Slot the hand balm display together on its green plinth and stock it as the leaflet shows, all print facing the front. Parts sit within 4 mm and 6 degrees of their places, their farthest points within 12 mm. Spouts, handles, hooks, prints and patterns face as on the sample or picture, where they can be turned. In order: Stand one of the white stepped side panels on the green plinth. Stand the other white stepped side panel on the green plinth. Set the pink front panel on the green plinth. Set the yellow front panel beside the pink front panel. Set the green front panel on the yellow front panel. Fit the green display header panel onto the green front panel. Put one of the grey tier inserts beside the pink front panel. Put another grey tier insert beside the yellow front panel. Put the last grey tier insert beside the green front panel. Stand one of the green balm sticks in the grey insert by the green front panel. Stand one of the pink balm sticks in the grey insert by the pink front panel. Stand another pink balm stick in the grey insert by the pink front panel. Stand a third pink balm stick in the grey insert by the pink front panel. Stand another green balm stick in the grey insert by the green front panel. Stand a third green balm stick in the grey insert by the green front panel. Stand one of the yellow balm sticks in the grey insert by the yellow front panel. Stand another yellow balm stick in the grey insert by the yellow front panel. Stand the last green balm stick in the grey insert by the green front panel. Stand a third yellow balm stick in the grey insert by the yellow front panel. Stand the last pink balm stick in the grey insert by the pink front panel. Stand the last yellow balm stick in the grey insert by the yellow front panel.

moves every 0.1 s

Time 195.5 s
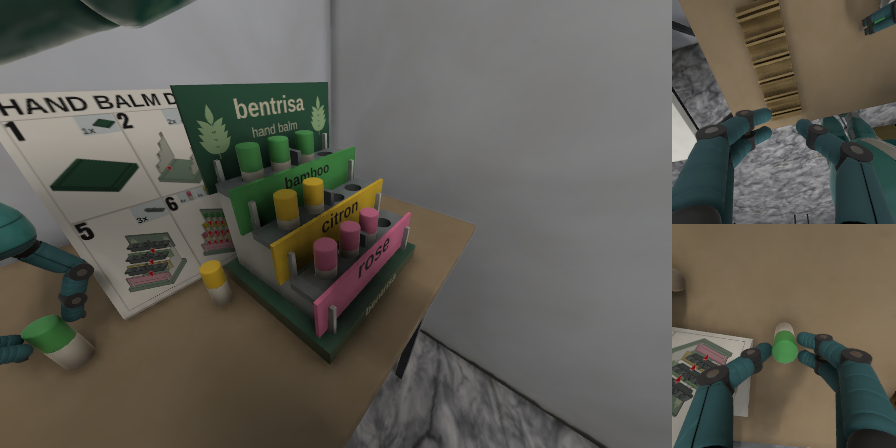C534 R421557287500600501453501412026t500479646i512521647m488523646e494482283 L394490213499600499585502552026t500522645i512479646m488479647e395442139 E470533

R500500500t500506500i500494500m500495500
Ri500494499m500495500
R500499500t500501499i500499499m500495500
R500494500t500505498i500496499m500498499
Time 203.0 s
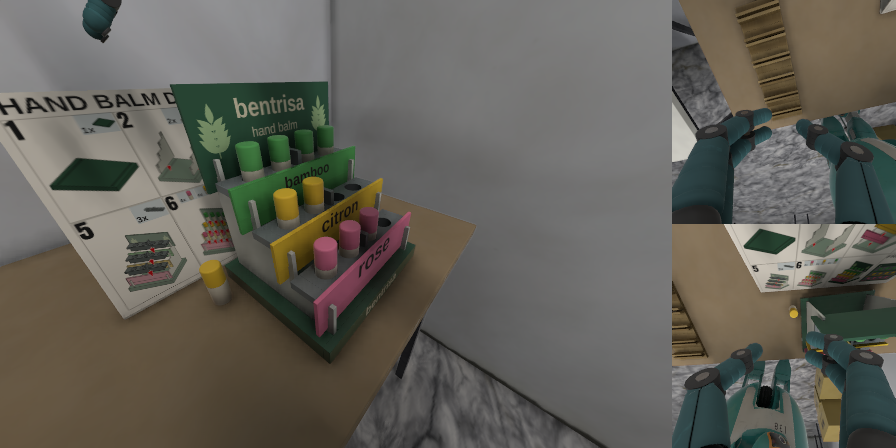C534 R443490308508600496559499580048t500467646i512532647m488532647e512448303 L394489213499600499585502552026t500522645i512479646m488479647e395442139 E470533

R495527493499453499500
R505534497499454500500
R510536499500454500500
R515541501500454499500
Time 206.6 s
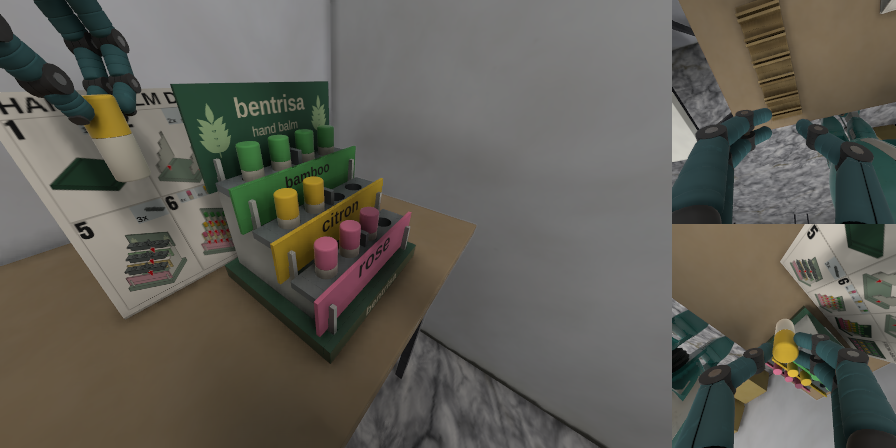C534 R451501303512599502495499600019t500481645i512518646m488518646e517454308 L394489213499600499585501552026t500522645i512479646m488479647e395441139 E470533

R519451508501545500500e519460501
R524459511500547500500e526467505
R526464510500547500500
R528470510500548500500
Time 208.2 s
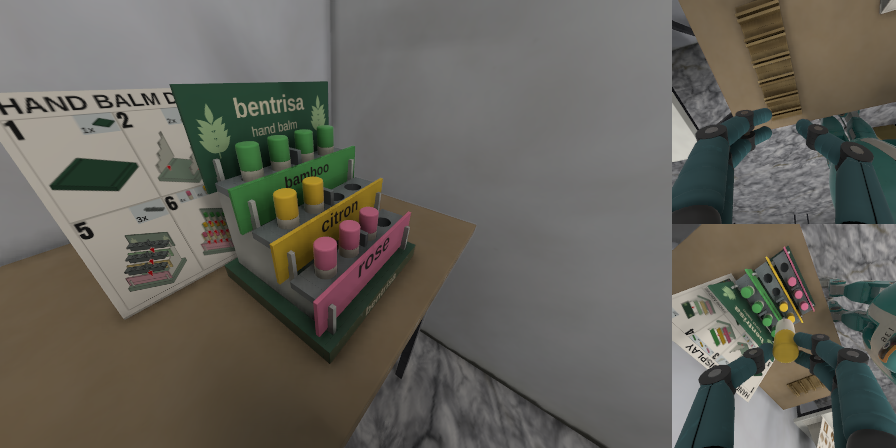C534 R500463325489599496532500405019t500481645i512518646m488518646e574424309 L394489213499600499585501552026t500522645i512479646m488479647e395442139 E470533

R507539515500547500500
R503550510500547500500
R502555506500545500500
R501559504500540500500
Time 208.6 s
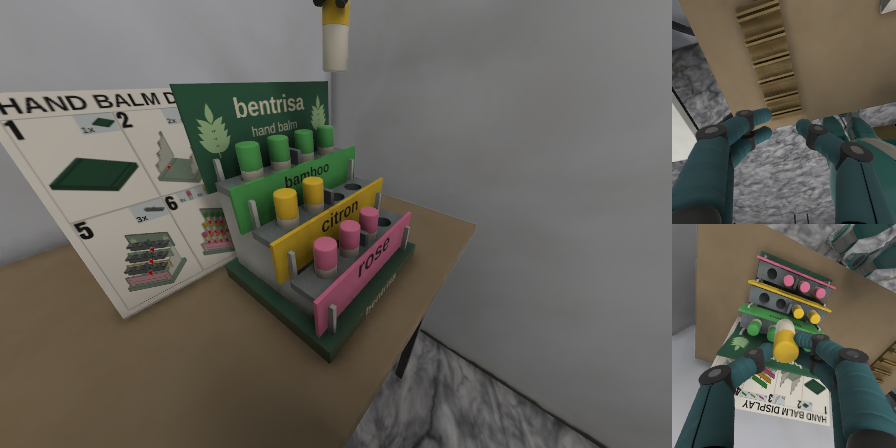C534 R501486329489599504464500407019t500481645i512518646m488518646e580429310 L394489213499600499585502552026t500522645i512479646m488479647e395442139 E470533

R500561503500534501500
R500558502500523501500
R500552501500512500500
R500542500500505500500
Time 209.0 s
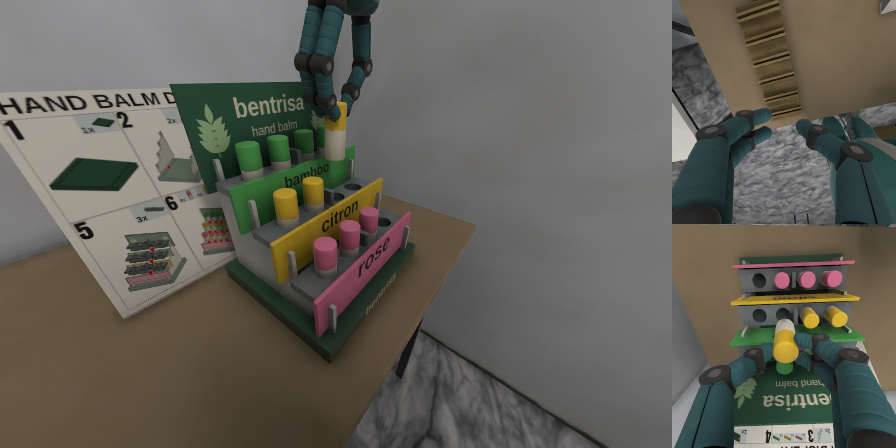C534 R501511330490599507438499421019t500481645i512518646m488518646e579436314 L394489213499600499585502552026t500522645i512479646m488479647e395441139 E470533

R500532500
R500517500
hold
hold
hold
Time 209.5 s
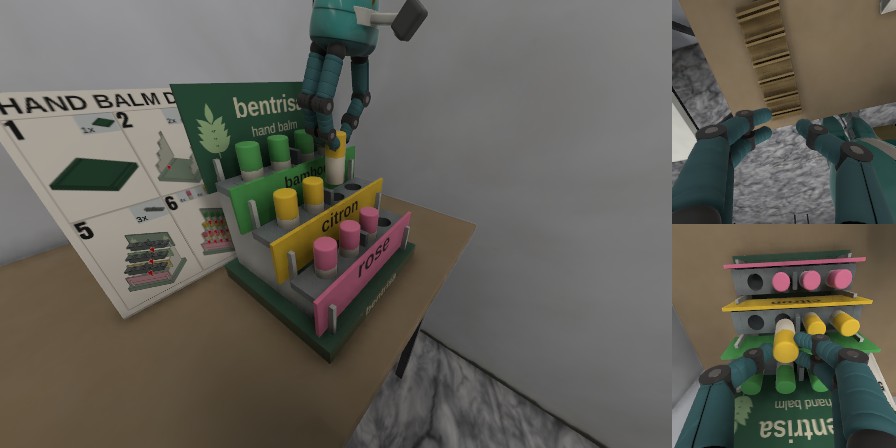C534 R501517330490599507438499422019t500481645i512518646m488518646e578440316 L394489213499600499585502552026t500522645i512479646m488479647e395442139 E470533

hold
R500511502500500499500e495501501
R499521503500500498500
R499524503
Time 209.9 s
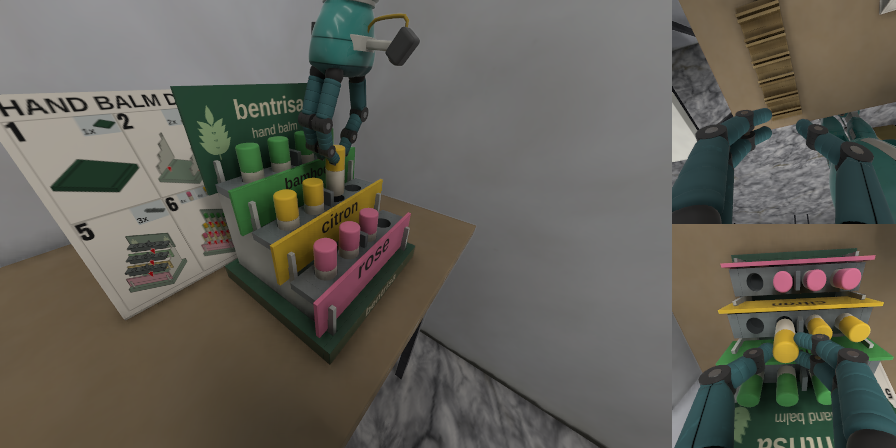C534 R501522331492599507438500421019t500481645i512518646m488518646e576441316 L394490213499600499585502552026t500522645i512479646m488479647e395442139 E470533

R500522501
R501517500
R501513499
R501508499
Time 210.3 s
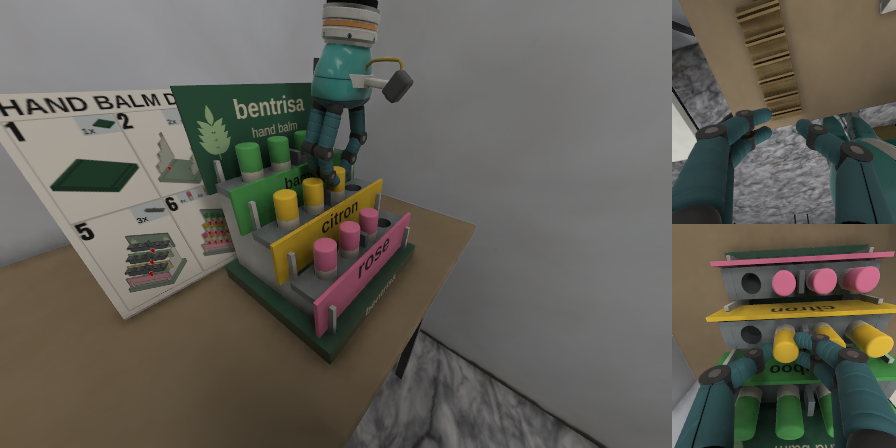C534 R501530331492599507438500422019t500481645i512518646m488518646e574445318 L394490213499600499585502552026t500522645i512479646m488479647e395442139 E470533

R500503499
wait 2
Rt500508497i500495498m500494498
R500499500t500503499i500498499m500498499
R500498500t500499500i500501500m500501500
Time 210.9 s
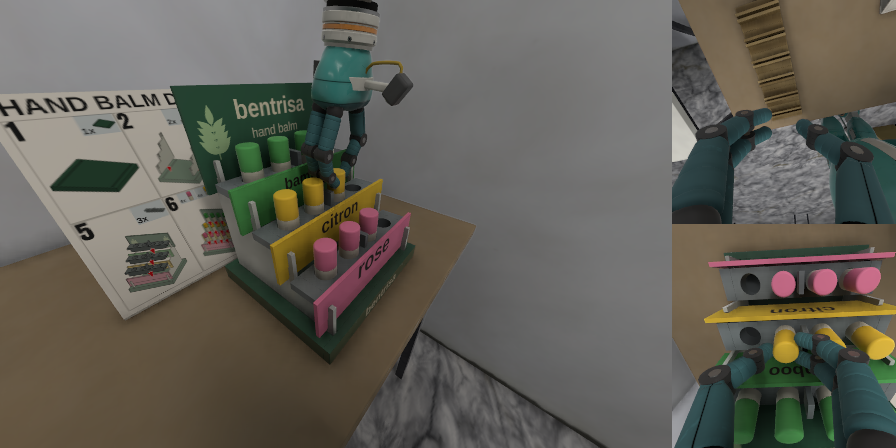C534 R501531331492599507438500422021t500481645i512519646m488518647e574446318 L394490213499600499585502552026t500522645i512479646m488479647e395442139 E470533

R500497500t500498500i500502500m500502500
R500494500t500497500i500503500m500503500
R500491500t500496500i500504500m500504500
R500486500t500488500i500512500m500512500
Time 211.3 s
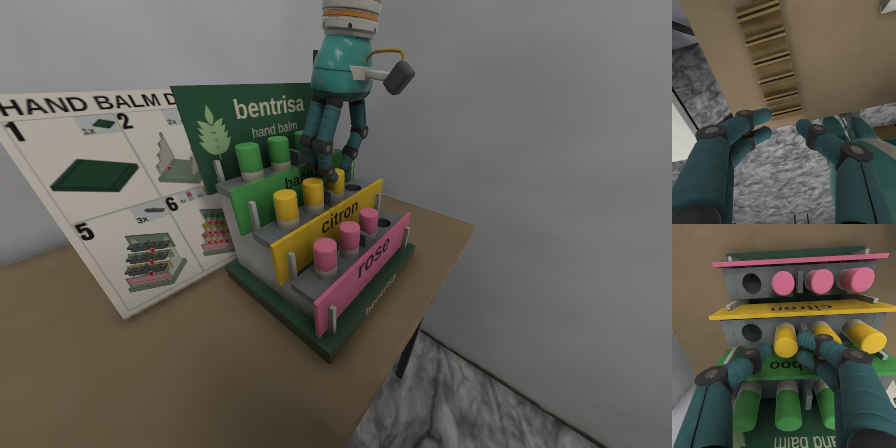C534 R501528331492599507438500422027t500478645i512522646m488521647e575445317 L394490213499600499585502552026t500522645i512479646m488479647e395442139 E470533

R501480500i500510500
R502470500
R505461499
R515459496500499499500
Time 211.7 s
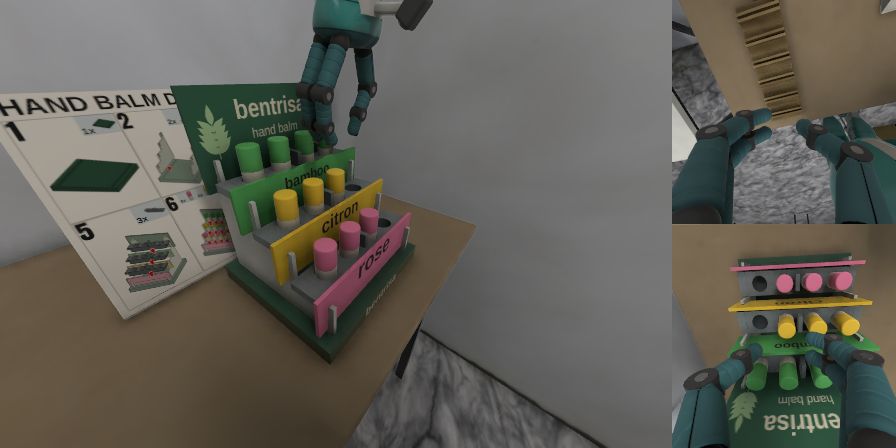C534 R503513330492599507438501421047t500467645i512532646m488532647e578439315 L394490213499600499585502552026t500522645i512479646m488479647e395442139 E470533

R527463492499497498500e527483486
R540468489498495498500
R549471487498494498500
R554473486499493497500
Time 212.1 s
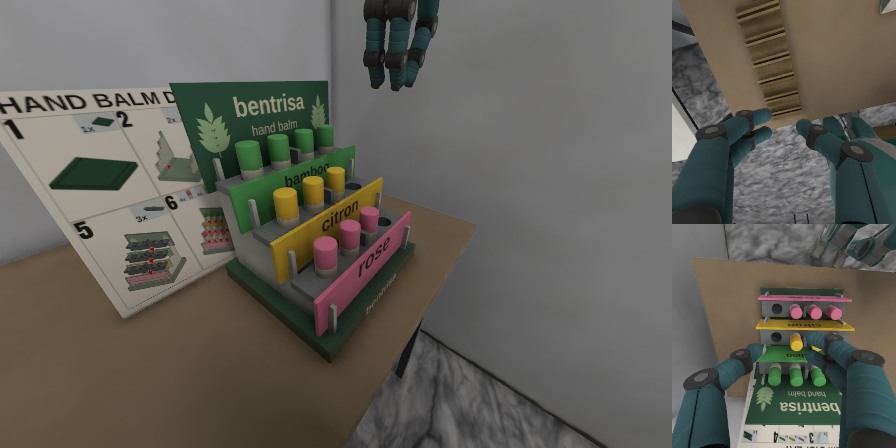C534 R519500326493600505443500418048t500467645i512532646m488532647e595434307 L394489213499600499585501552026t500522645i512479646m488479647e395441139 E470533

R555476485498493497500
R556477484497493497500
R555478485498493496500
R556481485499494496500
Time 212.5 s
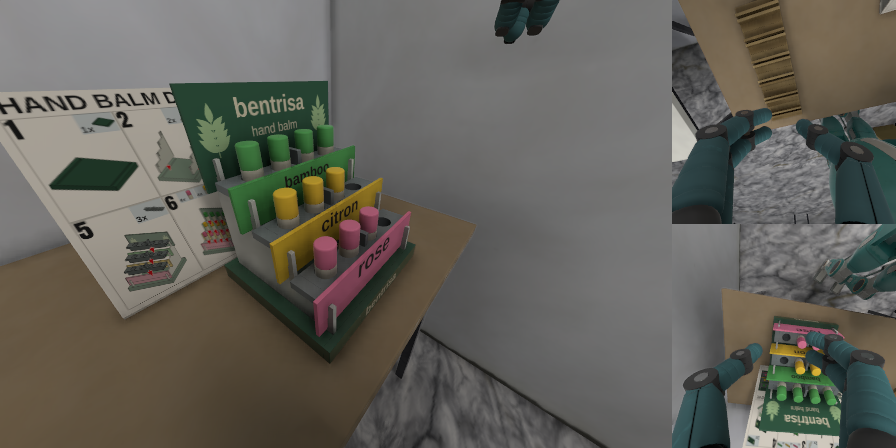C534 R546489318498600502454501411048t500467645i512532646m488532647e615437293 L394489213499600499585501552026t500522645i512479646m488479647e395441139 E470533

R555483485499495497500
R548489487499497498500
R538497490499498499500
R523507494499499499500
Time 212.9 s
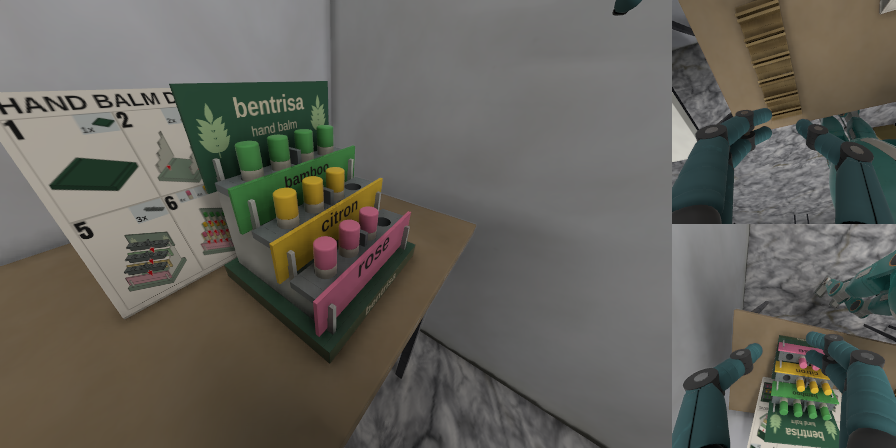C534 R564486313499600501458500409048t500467645i512532646m488532647e629444278 L394489213499600499585501552026t500522645i512479646m488479647e395441139 E470533

R510513498
R504510500
R501504500
hold
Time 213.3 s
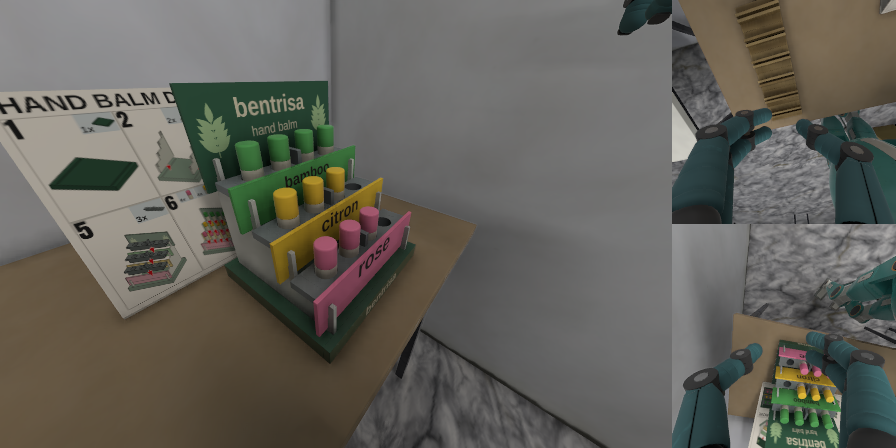C534 R567489312500600500458500409048t500467645i512532646m488532647e631445276 L394489213499600499585502552026t500522645i512479646m488479647e395441139 E470533

R500500500
hold
B503498494
B507496483
B511493471
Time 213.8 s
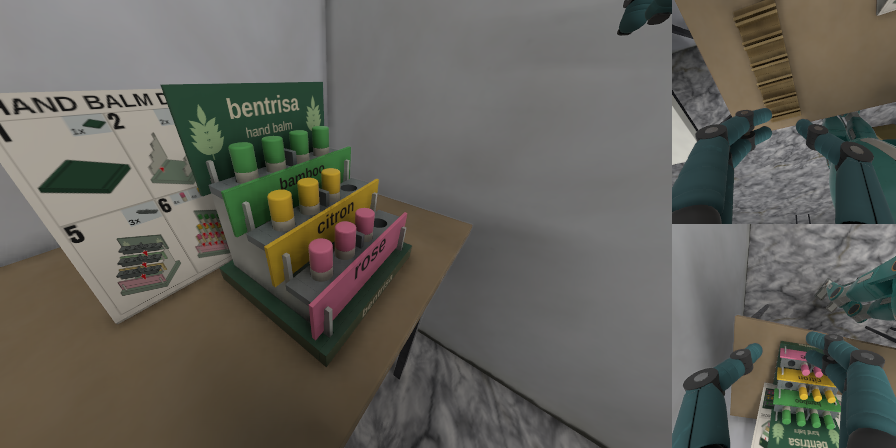C534 R567489312500600501458500409048t500467645i512532646m488532647e630445276 L394489213499600499585501552026t500522645i512479646m488479647e395442140 E470533

B516491460
B520488451
B523486443
B525484435
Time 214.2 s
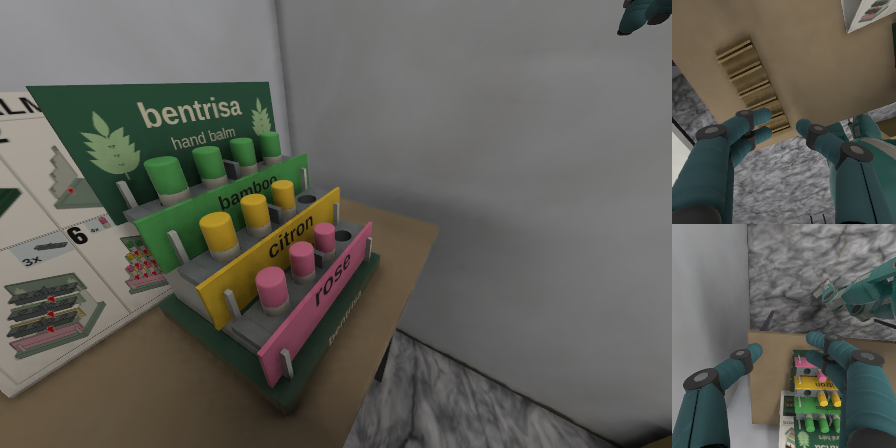C534 R567489312500600500458500409048t500467645i512532646m488532647e632445275 L394489213499600499585501552026t500522645i512479646m488479647e393442144 E470533

B527483429
B529481425
B530481424
B529481425
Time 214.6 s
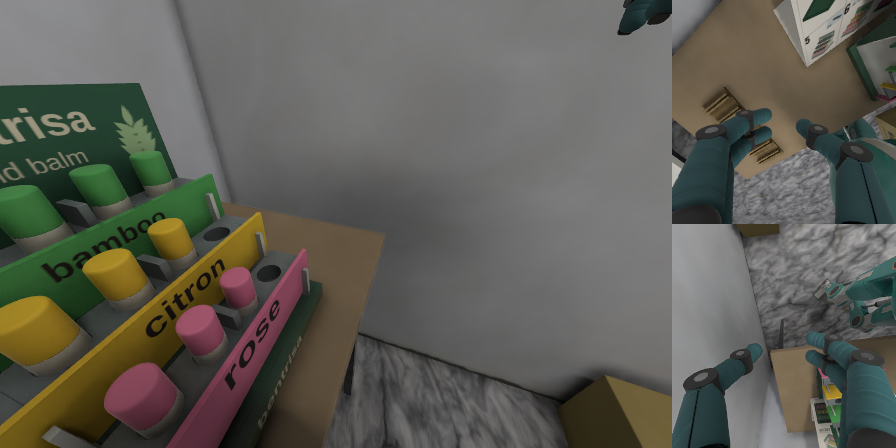C534 R567489312500600500458500409048t500467645i512532646m488532647e631445276 L394489213499600499585501552026t500522645i512479646m488479647e395441139 E470533

B528482427
B526483431
B524484437
B522486445
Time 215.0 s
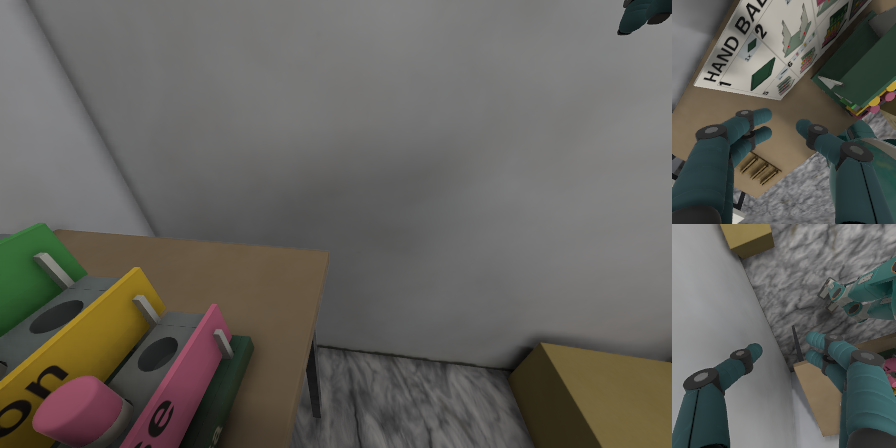C534 R567489312500600500458500409048t500467645i512532646m488532647e631445276 L394489213499600498585502552026t500522645i512479646m488479647e395441139 E470533

B519489453
B514492463
B510494474
B505497486
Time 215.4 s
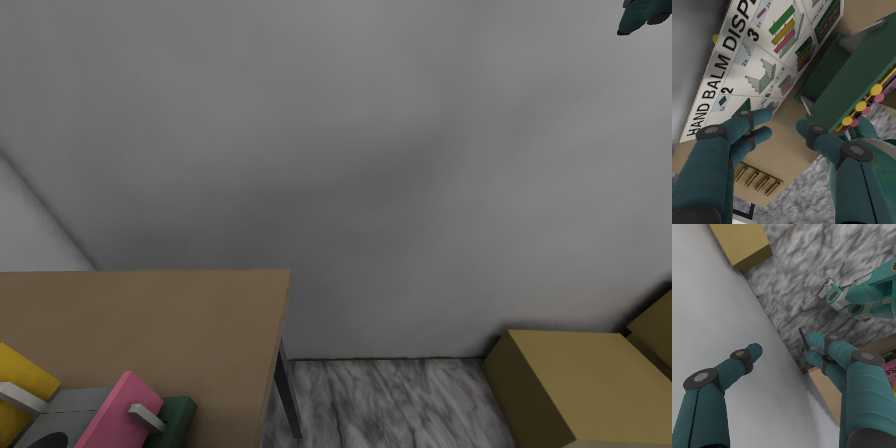C535 R567489312500600500458500409048t500467645i512532646m488532647e631445275 L394489213499600498585502552026t500522645i512479646m488479647e395441139 E470533

hold
hold
hold
hold
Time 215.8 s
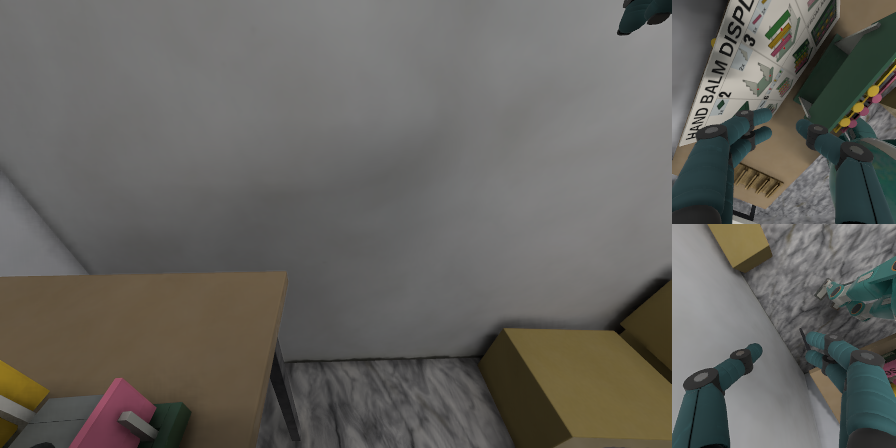C534 R567489312500600500458500409048t500467645i512532646m488532647e630445276 L394489213499600499585502552026t500522645i512479646m488479647e395441139 E470533

hold
hold
hold
hold
E513500
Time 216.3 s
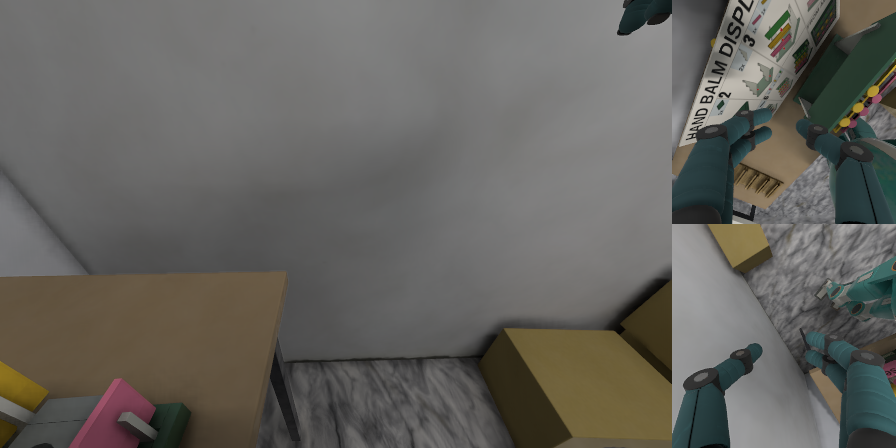C534 R567489312500600500458500409048t500467645i512532646m488532647e630445276 L394489213499600499585502552026t500522645i512479646m488479647e395441139 E470533

E537500
E570500
E601500
E626500
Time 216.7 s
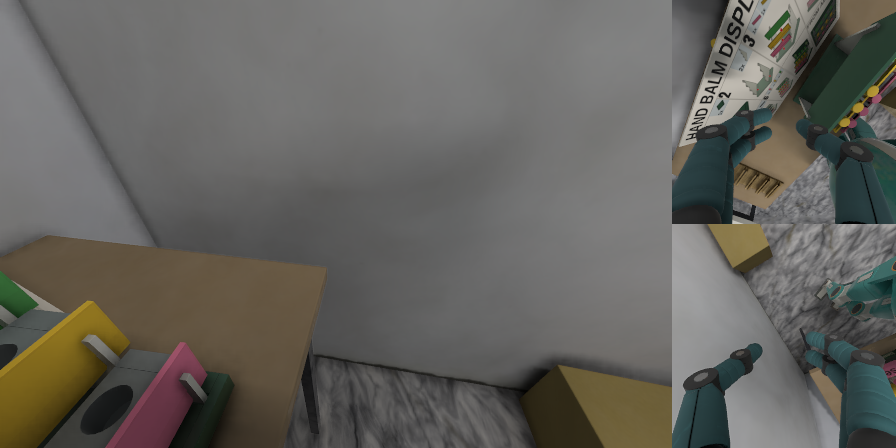C534 R586489293500600500437500422048t500467645i512532646m488532647e638445242 L393489239499600499595502530026t500522645i512479646m488479647e376441168 E484533

E643500
E650500
E646500
E632500
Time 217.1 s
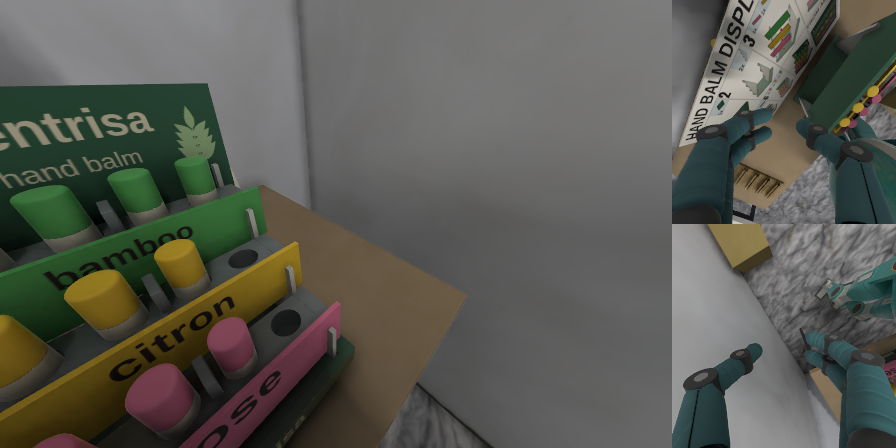C534 R608489230500600500403500475048t500467645i512532646m488532647e620445158 L421489301498600500595502467026t500522645i512479646m488479647e365441253 E521533

E607500
E574500
hold
hold
